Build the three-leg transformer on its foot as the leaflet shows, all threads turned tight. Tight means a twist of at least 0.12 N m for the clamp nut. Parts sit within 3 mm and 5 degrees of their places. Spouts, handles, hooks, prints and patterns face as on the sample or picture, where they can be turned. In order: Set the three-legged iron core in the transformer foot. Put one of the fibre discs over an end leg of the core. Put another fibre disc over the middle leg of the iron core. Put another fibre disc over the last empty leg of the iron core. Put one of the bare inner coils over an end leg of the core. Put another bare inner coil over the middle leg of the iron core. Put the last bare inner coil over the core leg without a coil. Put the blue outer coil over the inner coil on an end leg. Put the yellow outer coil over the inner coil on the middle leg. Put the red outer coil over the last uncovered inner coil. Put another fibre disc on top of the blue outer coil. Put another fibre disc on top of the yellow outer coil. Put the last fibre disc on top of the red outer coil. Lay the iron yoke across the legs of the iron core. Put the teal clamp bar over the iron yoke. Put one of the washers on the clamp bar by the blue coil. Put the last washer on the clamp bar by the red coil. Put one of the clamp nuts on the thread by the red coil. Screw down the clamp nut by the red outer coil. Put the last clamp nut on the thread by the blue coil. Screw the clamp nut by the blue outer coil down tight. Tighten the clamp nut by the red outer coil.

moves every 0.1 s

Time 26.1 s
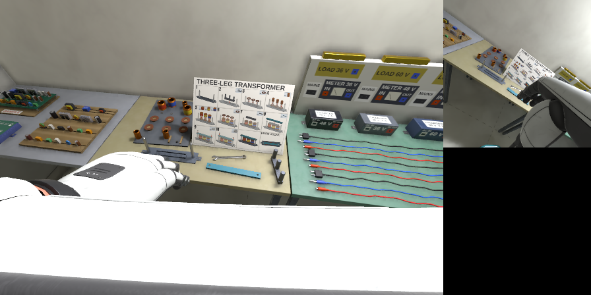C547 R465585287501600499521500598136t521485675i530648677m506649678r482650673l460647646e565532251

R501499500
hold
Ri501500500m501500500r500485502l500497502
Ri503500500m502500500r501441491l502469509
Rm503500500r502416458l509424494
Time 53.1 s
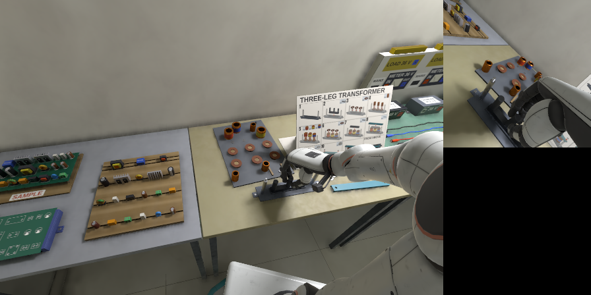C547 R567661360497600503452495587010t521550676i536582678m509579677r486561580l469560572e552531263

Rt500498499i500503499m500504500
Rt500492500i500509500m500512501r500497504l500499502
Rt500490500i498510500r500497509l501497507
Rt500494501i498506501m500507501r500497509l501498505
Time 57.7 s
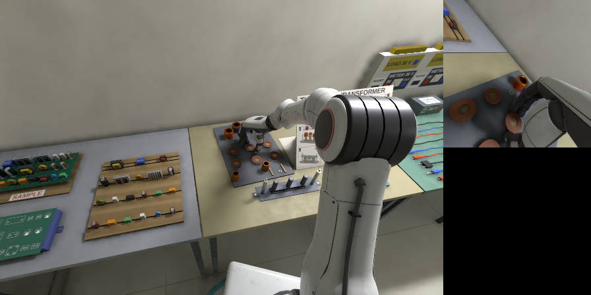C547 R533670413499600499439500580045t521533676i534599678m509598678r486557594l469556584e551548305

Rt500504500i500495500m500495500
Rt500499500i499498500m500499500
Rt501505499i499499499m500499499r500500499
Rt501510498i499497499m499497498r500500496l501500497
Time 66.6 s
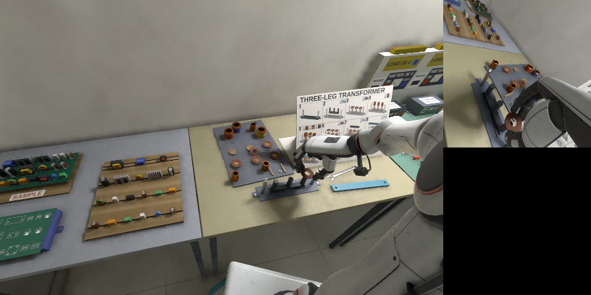C547 R581651363499600500427499568040t521535677i534596678m509596678r486560580l469560573e560533272

R500505499
R500510499
R500512498
R500511499500500499500
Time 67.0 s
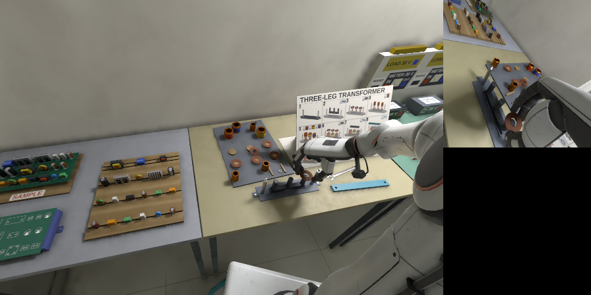C547 R581655363499600500427499568040t521535677i534596678m509596678r486560580l469560573e561534273

R500513499
R500516499
R501520499
R500520499
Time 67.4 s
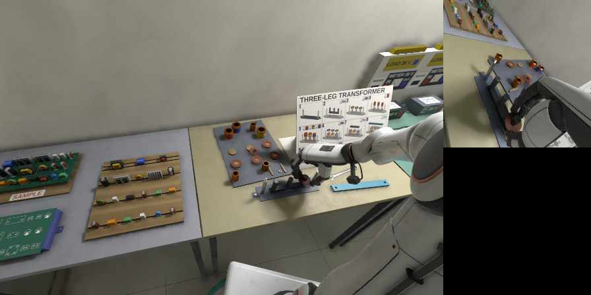C547 R581662363499600500427500568039t521535677i534596678m509596678r486560580l469560573e563535277

R500517499
R500510499
R500504499
R500503499
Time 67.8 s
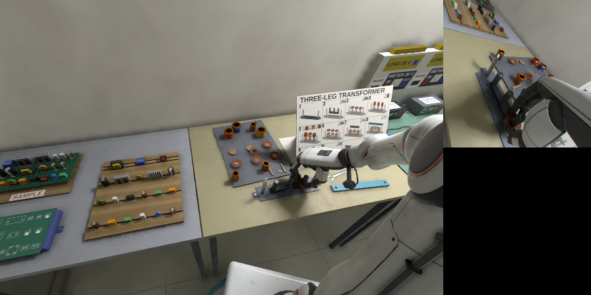C547 R581666363499600500427500568030t522543675i533594678m509593677r486560580l469560573e565536279

hold
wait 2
R501502499t500504499i500496499m500497499l501499501
R501501499t500496501i500501500m500503500r500499505l500500503
Rt500488502i500507501m500508501r500497511l502496507
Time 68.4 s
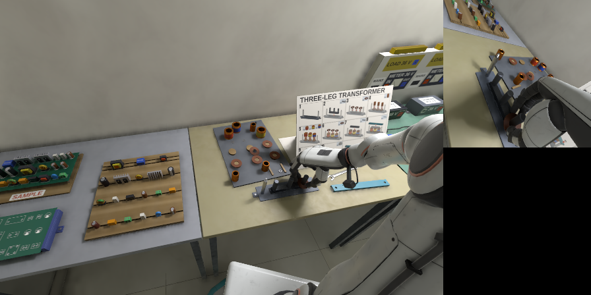C547 R581666363500600500427500568030t522544675i534595678m509595677r486559583l469559575e565536279

R500501498t499485502i500509500m500510501l501498506
Rt499484502i500509500r500499504l500499504
Ri500504500r500500503l500499502
R500498500t500498500i500501500r500500503l500500502
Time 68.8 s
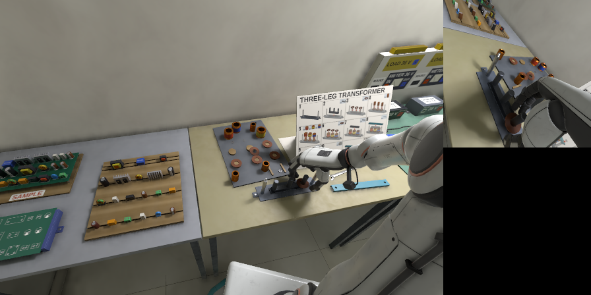C547 R581667363500600500427500568056t521527677i534605678m509604678r486557591l469556580e565536279

Rt500501500i500499500l500500502
Rr500500502l500500502
Rt500501500l501500502
R500494499
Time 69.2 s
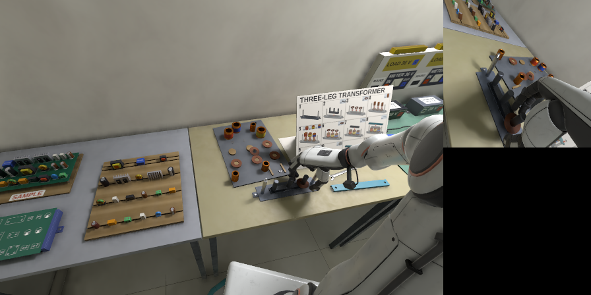C547 R581666363499600500427500568054t521529677i534604678m509604678r486557594l469556583e565536279

R500484499l501500502
R497473500l500499501
R490465502l500499501
R478465505
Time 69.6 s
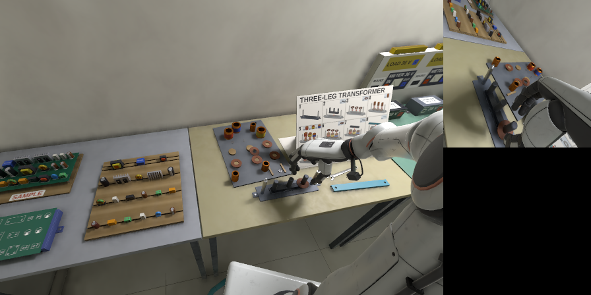C547 R578654364500600500427500568054t521529677i534604678m509604678r486557594l469555584e561534273

R465471509499501501500
R456481513500502501500
R452488515500502500500
R452494516500502500500
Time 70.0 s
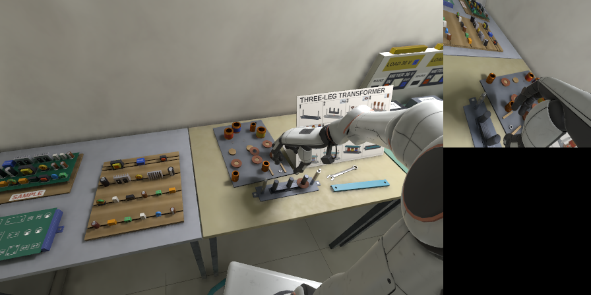C547 R560647369500600499429501570054t521529677i534604678m509604678r486557594l469555585e553531268

R452498518501502501500
R451501520
R452504520501502501500
R453507521
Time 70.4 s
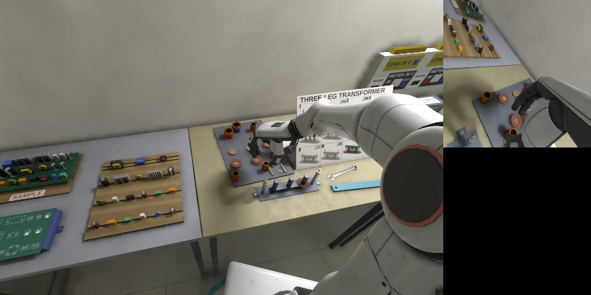C547 R539648378500600498431502572054t521529677i534604678m509604678r486557594l470555585e550532270

R454509521501502501500
R456513522
R459516522502501501500
R468519518502501501500
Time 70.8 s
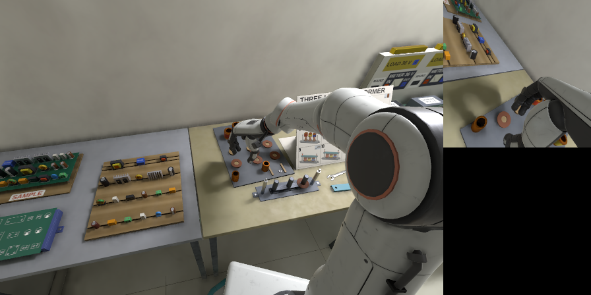C547 R520654387500600498432502573054t521529677i534604678m509604678r486557594l470555585e547534279

R480519511
R492514505
R498506501
hold
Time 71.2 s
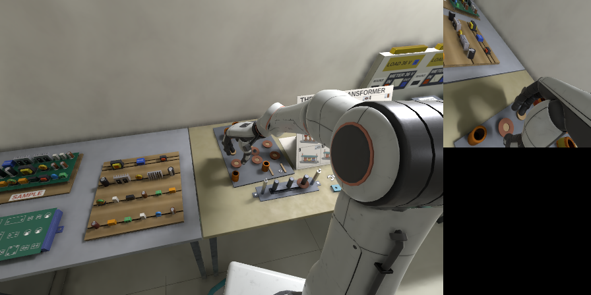C547 R516659389500600499432501574054t521529677i534604678m509604678r486557594l470555585e546536284

R501500499
hold
R501504499
R501510499
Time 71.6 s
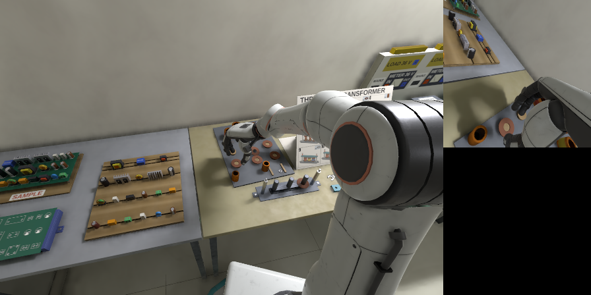C547 R516660389499600499432500574054t521529677i534604678m509604678r486557594l470555585e546536284

R501517499
R501520499
R501517499
R501512499
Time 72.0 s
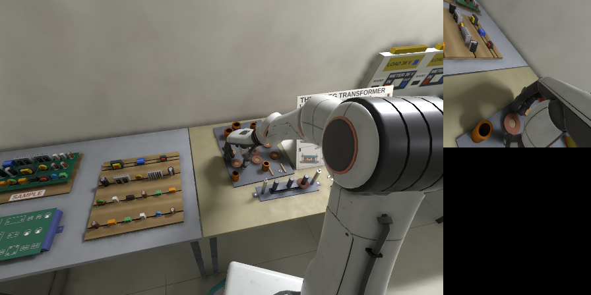C547 R516668389499600499432500574054t521529677i534604678m509604678r486557594l470555585e546538289

R501506499
hold
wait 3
Rt500506500i500495500m500495500
hold
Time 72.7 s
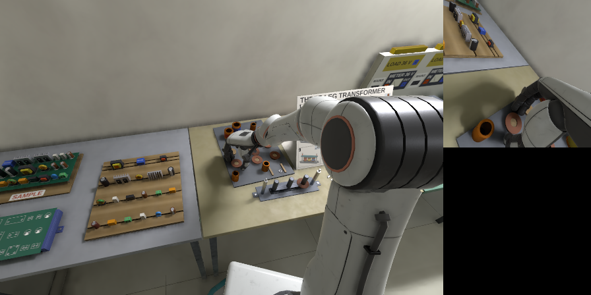C547 R516669389499600499433500574052t521529677i534603678m509603678r486557594l470555585e546538290

Ri500495500m500495500
Rt500505500i500495500m500495500
Rt500505500i500495500m500495500
Rt500501500i500499500m500495500
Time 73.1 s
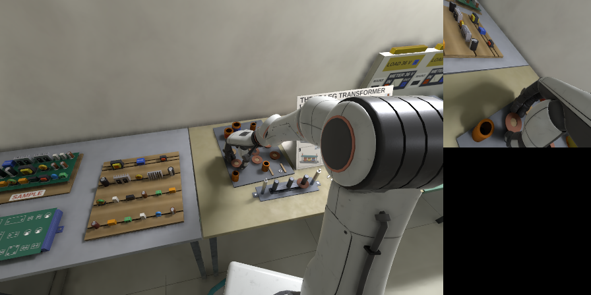C547 R517669389500600499433500574041t521534677i534597678m509596678r486557594l470555585e546538290

Rt500504499i500499500m500499500
Rt500508498i499497499m500498499r500501496l501501497
Rt501509498r500500496l501501496
Rt501509498i499495499m500496498r500500496
Rr500500496l501501496
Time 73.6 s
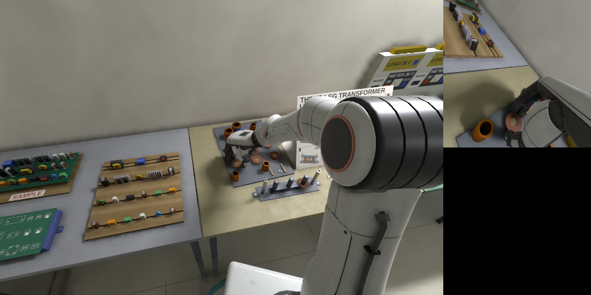C547 R516669389499600499432500574040t521535677i534597678m509596678r486557590l470556581e546538290

Rr500500496
Rt500508499r500501496l501501497
R502495498r500501496l500501497
R506485497
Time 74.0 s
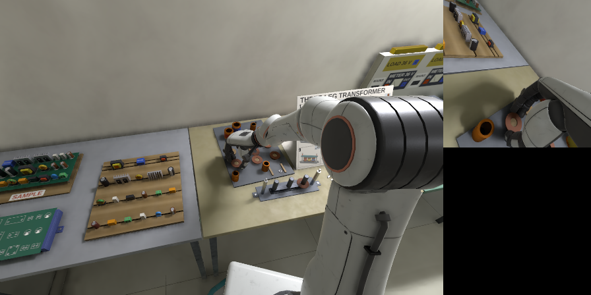C547 R517669389500600499432500574040t521535677i533596678m509596678r486558585l470558577e546538289

R515477492r500501496l500501497
R528472486500502500500
R538474480
R543478477500502500500i500496499r499502498l500500499
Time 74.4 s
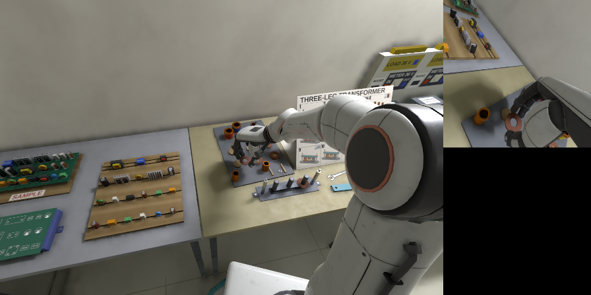C547 R527658384499600500434499575040t521535677i533596678m509596678r486559582l470559574e548534279

R545483475499503500500
R545485473499503500500
R545487472499502499500
R545488471499502499500
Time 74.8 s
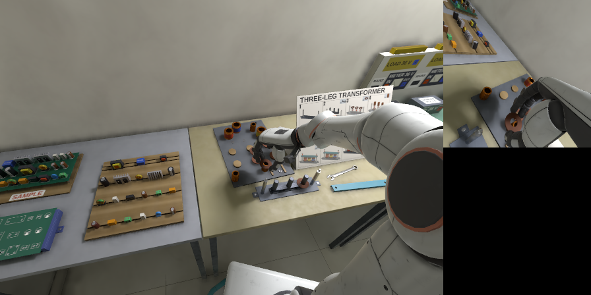C547 R546652374499600501437498578040t521535677i534596678m509596678r486560580l469559573e550531267

R544491471498502499500
R542494471498502499500
R534500475498502499500
R522507483
